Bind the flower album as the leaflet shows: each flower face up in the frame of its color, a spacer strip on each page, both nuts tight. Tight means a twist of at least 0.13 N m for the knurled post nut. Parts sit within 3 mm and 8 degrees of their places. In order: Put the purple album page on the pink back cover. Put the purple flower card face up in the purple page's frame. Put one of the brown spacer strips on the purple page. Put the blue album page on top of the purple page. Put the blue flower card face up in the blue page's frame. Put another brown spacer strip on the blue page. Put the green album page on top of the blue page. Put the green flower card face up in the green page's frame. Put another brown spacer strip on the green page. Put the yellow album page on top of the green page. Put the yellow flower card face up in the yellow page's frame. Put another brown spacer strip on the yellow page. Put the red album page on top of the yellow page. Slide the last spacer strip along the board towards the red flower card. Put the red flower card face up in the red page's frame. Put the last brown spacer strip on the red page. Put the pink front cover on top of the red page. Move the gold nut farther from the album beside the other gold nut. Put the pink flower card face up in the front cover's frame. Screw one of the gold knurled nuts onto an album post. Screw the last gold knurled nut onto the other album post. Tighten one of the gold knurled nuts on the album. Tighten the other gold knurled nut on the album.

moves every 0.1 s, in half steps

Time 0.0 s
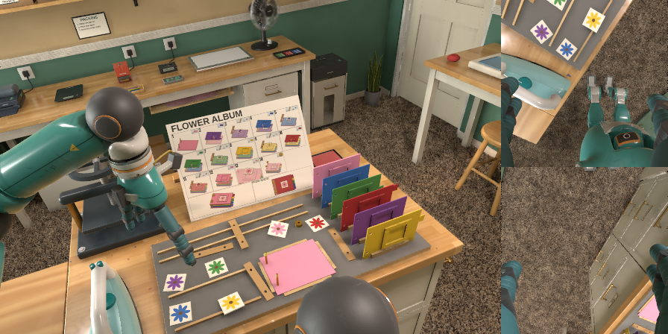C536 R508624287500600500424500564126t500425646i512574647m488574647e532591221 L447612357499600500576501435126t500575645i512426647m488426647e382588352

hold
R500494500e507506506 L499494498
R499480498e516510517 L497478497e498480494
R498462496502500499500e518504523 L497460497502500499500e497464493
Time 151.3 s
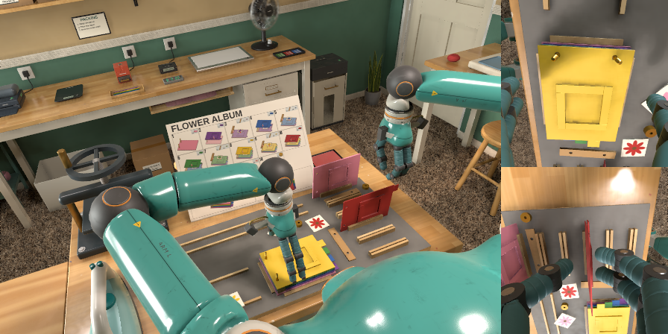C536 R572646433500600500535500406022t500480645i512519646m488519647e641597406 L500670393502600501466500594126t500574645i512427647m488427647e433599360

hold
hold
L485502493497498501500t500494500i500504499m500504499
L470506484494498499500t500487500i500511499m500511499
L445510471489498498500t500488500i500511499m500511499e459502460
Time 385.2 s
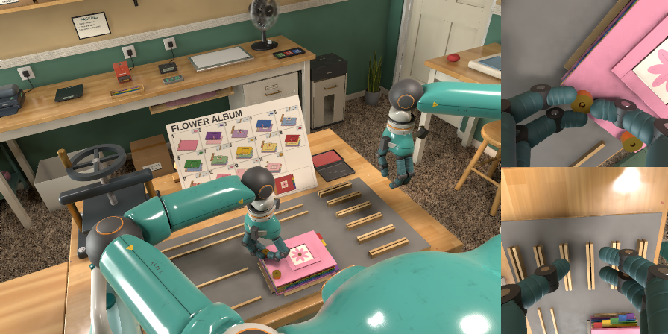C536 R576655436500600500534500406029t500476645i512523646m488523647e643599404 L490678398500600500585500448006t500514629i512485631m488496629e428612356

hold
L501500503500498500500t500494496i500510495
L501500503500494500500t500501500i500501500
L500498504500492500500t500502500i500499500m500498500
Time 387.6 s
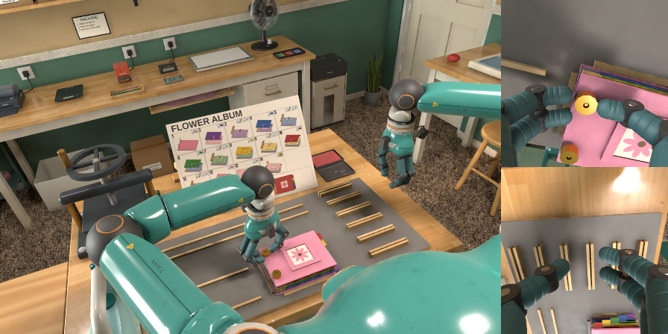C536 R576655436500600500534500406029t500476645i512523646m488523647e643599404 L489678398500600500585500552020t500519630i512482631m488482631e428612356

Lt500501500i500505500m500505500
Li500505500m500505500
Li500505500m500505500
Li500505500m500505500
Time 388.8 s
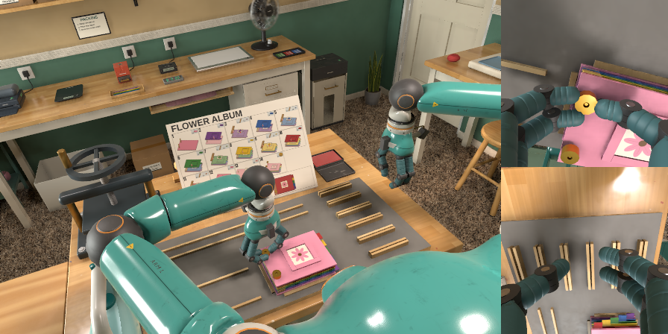C536 R576655436500600500534500406029t500476645i512523646m488523647e643599404 L489678398500600500586500551011t500518629i512488631m488493630e428612357

L499502502500530500500m500507497
L499502502500538500500t500489494i500513494
L501500503500540500500t500487493i500514493m500507496
L501500503500540500500i500515492
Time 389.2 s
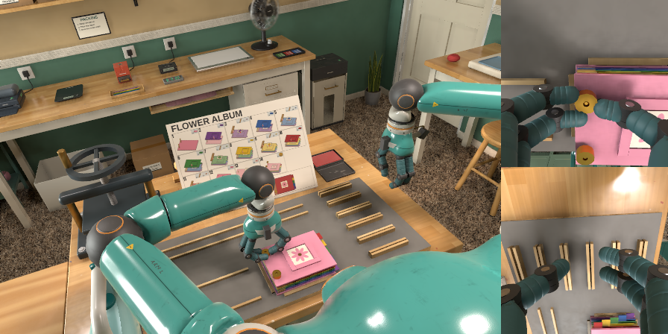C536 R576655436500600500534500406029t500476645i512523646m488523647e643599404 L489678398499600500597501525008t500517629i512487632m488496629e428612357

L501502503500540500500t500486492i500517491m500506497
L501502503500530500500m500504498
L501502503500520500500t500487493i500518490m500502500
L499500502500496500500
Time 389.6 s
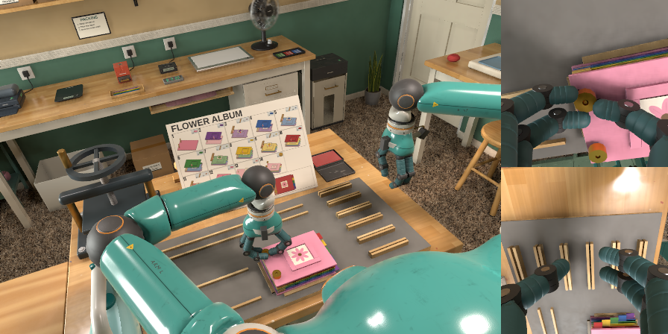C536 R576655436500600500534500406029t500476645i512523646m488523647e643599404 L489678398499600500600501508007t500516629i512486632m488498628e428612357

hold
Li500519488
L499502502
Lm500501501
Lt500491495i500514492
L499502502499498497500t500497499i500504498m500501500
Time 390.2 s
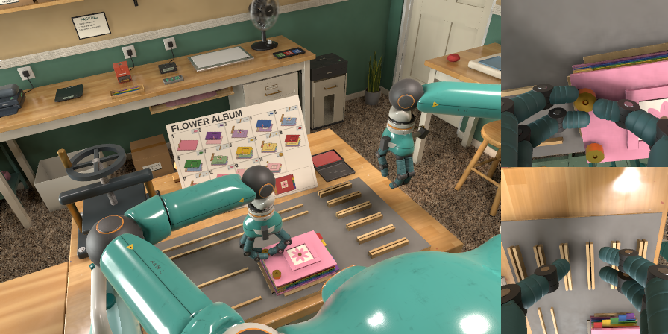C536 R576655436500600500534500406029t500476645i512523646m488523647e643599404 L489678398499600500599501512007t500516629i512486633m488498628e428612357

L501502503499494497500t500501500i500499500m500499500
L500502504501492498500t500502500i500498500m500497500
L500504507500484500500t500503500i500496500m500496500
L499502506500452500500t500504500i500496500m500494501
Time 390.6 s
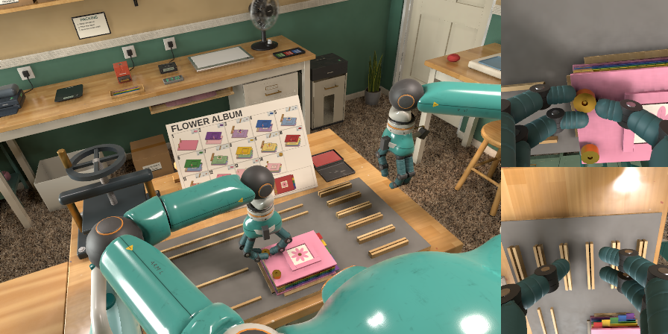C536 R576655436500600500534500406029t500476645i512523646m488523647e643599404 L490678398500600500597500524012t500519630i512483633m488496627e428612356

L499502506500428500500t500505499i500495498m500484502
L497502505500448500500t500501500i500498499m500483503
L496504502500480500500t500499500i500500498m500482503
Lt500498500i500501499m500491502
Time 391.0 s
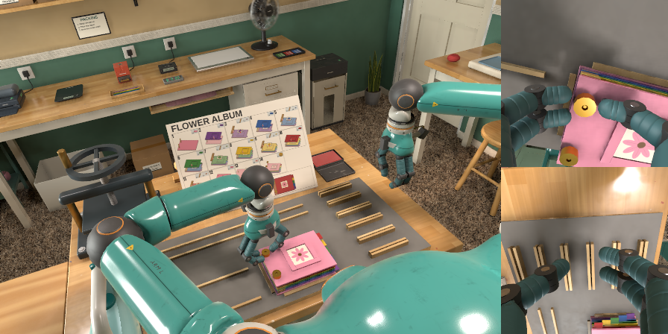C536 R576655436500600500534500406029t500476645i512523646m488523647e643599404 L489678399500600500586500551024t500521630i512481631m488479630e428613357

L500500500m500500501
Lt500499500m500504500
Lm500504500
hold
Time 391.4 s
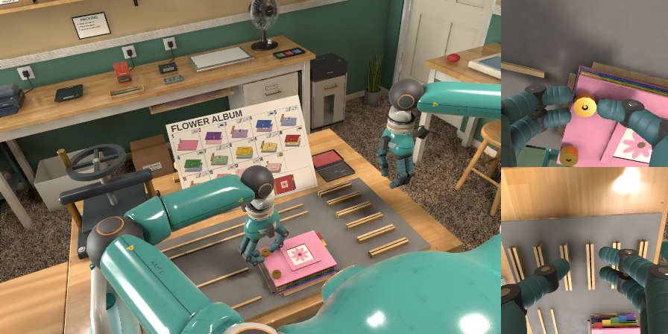C536 R576655436500600500534500406029t500476645i512523646m488523647e643599404 L489678399500600500586500551022t500520629i512481631m488480631e428613356

Lt500496500i500505500m500505500
Lm500505500
Lt500501500i500505500m500505500
Li500505500m500505500
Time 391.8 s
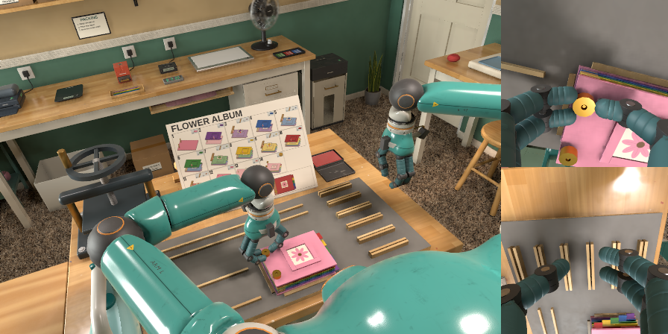C536 R576655436500600500534500406029t500476645i512523646m488523647e643599404 L490678399500600500586500551016t500519630i512486631m488486631e428613357

Li500505500m500505500
Li500505500m500505500
Lt500497499i500501499m500501499
Lt500492496i500504497m500504497
Lt500488494i500507495m500507495
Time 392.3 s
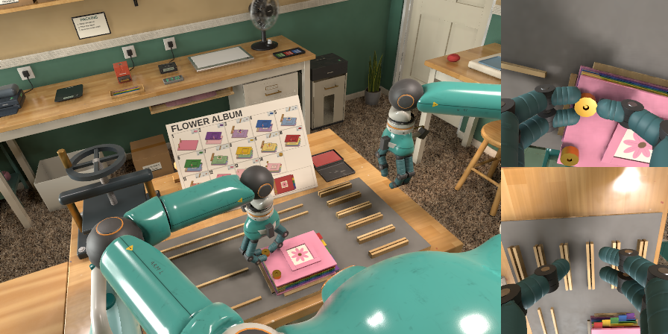C536 R576655436500600500534500406029t500476645i512523646m488523647e643599404 L489678399500600500586500551013t500519629i512488631m488488631e428613356

Lt500487493i500510494m500509494
L500500500500506500500t500487494i500511494m500511494
L501498498500520500500t500488494
L501498498500532500500
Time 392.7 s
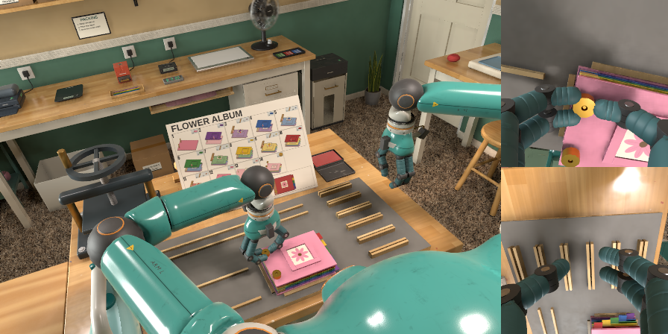C536 R576655436500600500534500406029t500476645i512523646m488523647e643599404 L490678399500600500589500546010t500516629i512489630m488490630e428613357

L501500498500538500500m500510495
L500500500500540500500
L500498500500540500500
L500498500500540500500
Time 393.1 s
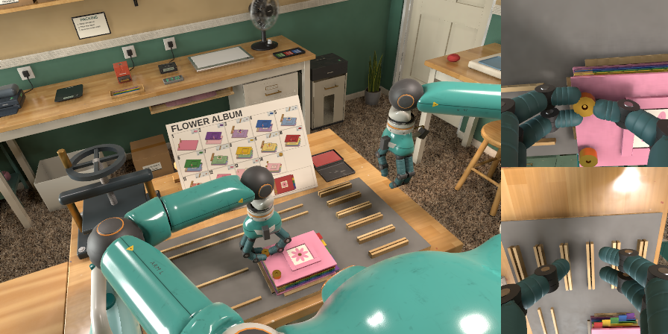C536 R576655436500600500534500406029t500476645i512523646m488523647e643599404 L490678398500600500598500519009t500516629i512489630m488491630e428613357

L500498500500540500500
L500498500500538500500
L500498500500538500500
L500498500500536500500
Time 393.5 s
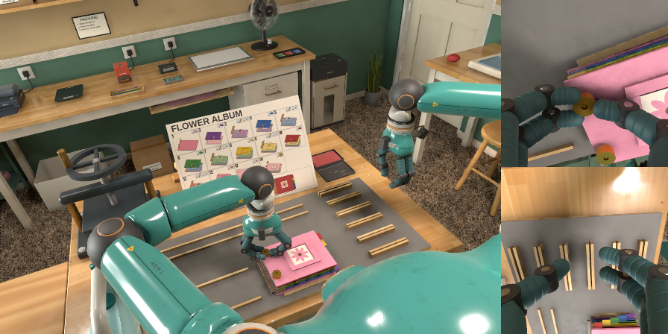C536 R576655436500600500534500406029t500476645i512523646m488523647e643599404 L490678398500600500599500490008t500516629i512488630m488493630e428614357

L500498500500526500500i500512494m500506496
L500500500500494500500
L500500500500484500500
hold
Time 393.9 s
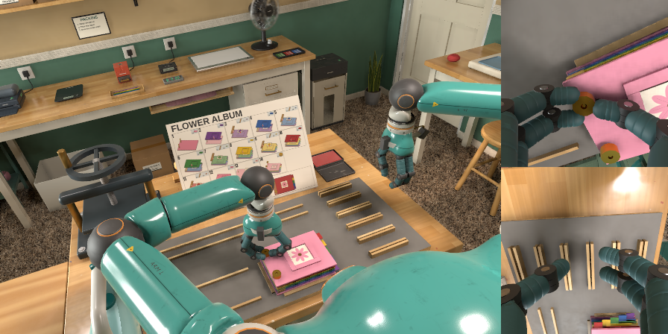C536 R576655436500600500534500406029t500476645i512523646m488523647e643599404 L490679398500600500599500487008t500516629i512488631m488493630e428614356

hold
hold
L500498500500516500500
L500498500500530500500
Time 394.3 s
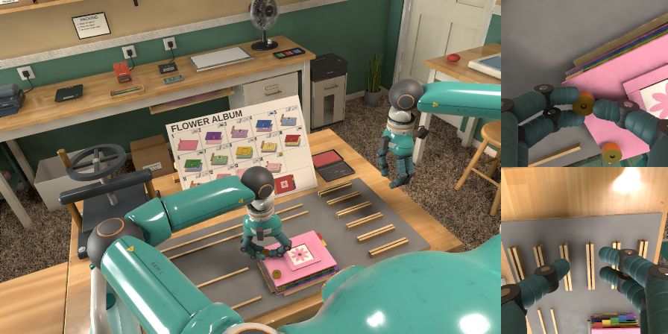C536 R576655436500600500534500406029t500476645i512523646m488523647e643599404 L490679398500600500598500480008t500516629i512488631m488493630e428614356

L500498500500522500500
L500498500500508500500i500514493m500504497
Lt500487493i500516492m500505496
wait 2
L501498503
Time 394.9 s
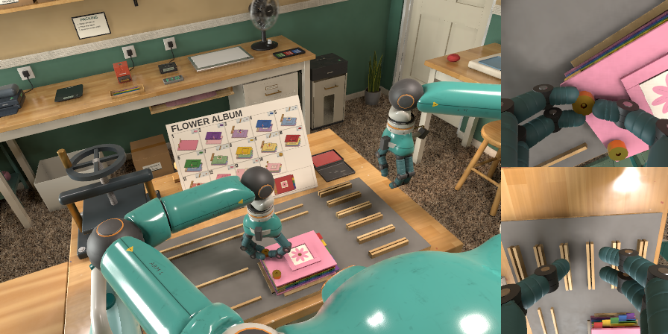C536 R576655436500600500534500406029t500476645i512523646m488523647e643599404 L489678398500600500596500473008t500515629i512487631m488494630e428614356

L501498503500510500500
L501498503500524500500
L501498503500526500500
hold
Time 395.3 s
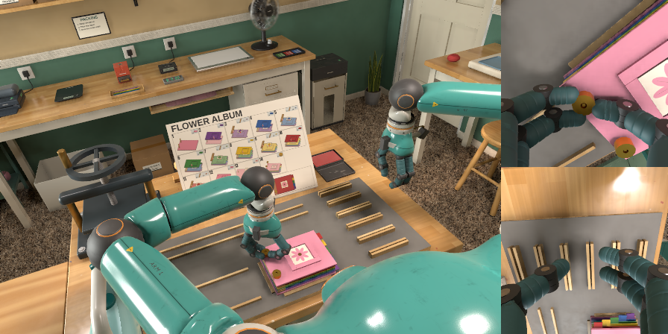C536 R576655436500600500534500406029t500476645i512523646m488523647e643599404 L489678398500600500592500461007t500515629i512487631m488494630e428614356

L502498501498506499500
hold
hold
L502498501500500500500
hold
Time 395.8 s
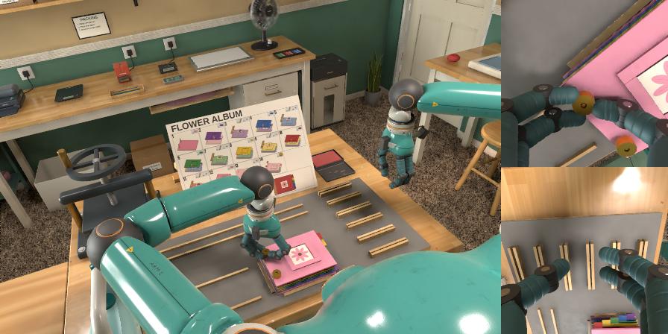C536 R576655436500600500534500406029t500476645i512523646m488523647e643599404 L489678398500600500591500460007t500515629i512487631m488494630e428614356

hold
L501500503500516500500
L501500503500528500500
L502498501500522500500
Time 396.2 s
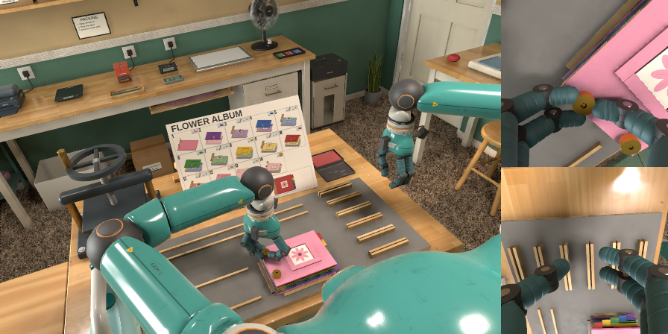C536 R576655436500600500534500406029t500476645i512523646m488523647e643599404 L489678398500600500587500451007t500515629i512487631m488494630e428614356

hold
Lt500488494i500517491m500505497
hold
L502500501498502499500
L502500501498516499500
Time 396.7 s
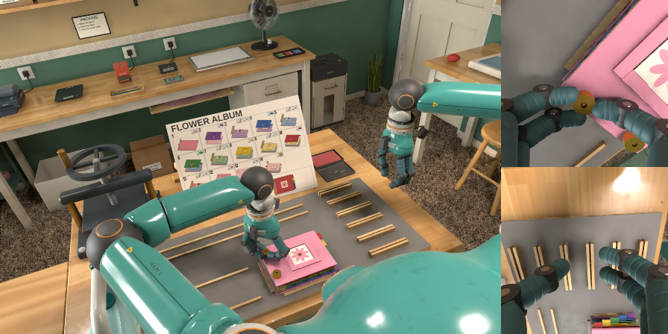C536 R576655436500600500534500406029t500476645i512523646m488523647e643599404 L489678398500600500585500447007t500515629i512487631m488495630e428614356

L502500501500528500500
L503500502499522502500
L503498502
Lt500488493i500518490m500502498
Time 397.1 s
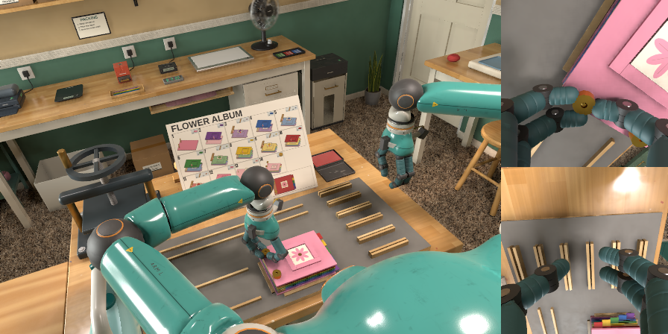C536 R575655436500600500534500406029t500476645i512523646m488523647e643599404 L489678398500600500577500437006t500515629i512487631m488496630e428614356

hold
L500500500500500500500
hold
L502500501
hold
Lt500490494i500515492m500501499
Lt500496498i500507497
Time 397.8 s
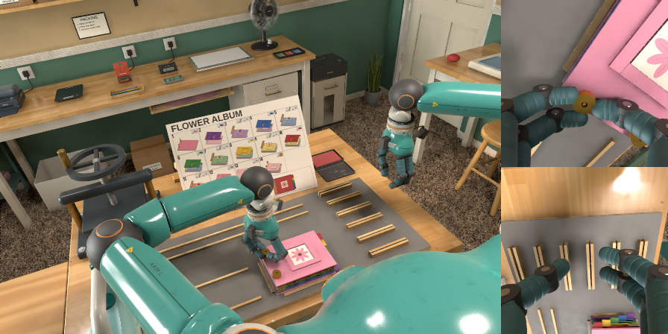C536 R576655436500600500534500406029t500476645i512523646m488523647e643599404 L489678398500600500578500437006t500515629i512487631m488496629e428614356

Lt500501500i500500501m500499500
Lt500502500i500499500m500498500
Lt500503500i500498500m500496500
Lt500504500i500497499m500495500
